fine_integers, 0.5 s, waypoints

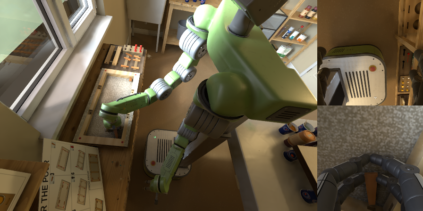R 451 59 806, 6 -15 -99, -92 -39 1, 0, tips 18 -6 146, 18 7 146, -18 16 146, -18 -16 146. L 148 349 572, 0 0 -100, 99 -11 0, 126, tips 18 74 147, 18 -74 147, -18 -74 147, -18 74 147. Base. Camera 276 436 1636, -9 -57 -82, -99 -5 14
45070,5934,80582,25326,-16805,2000,0,1842,-611,14608,1842,698,14626,-1842,1590,14606,-1842,-1570,14619,14796,34905,57161,-23431,-20912,4,12610,1842,7399,14658,1842,-7407,14654,-1842,-7407,14654,-1842,7407,14654,0,0,0

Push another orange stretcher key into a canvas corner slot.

44845,6802,80416,25697,-16959,1240,0,1842,-339,14531,1842,280,14461,-1842,1289,14543,-1842,-1138,14462,14782,34882,57176,-23574,-20778,6,12610,1842,7400,14657,1842,-7408,14653,-1842,-7408,14653,-1842,7408,14653,-2,92,0
